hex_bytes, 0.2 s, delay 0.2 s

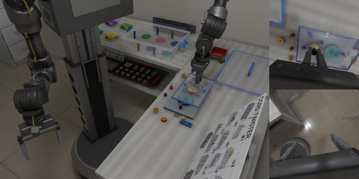R -362 694 503, 4 97 -26, -80 -13 -58, 110. L 285 699 888, 0 100 0, -55 0 -83, 17. Base. Camera 789, -3 64 77, 100 4 0

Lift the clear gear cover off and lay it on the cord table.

800800800800800800000A437698997F580E803FFA800800800
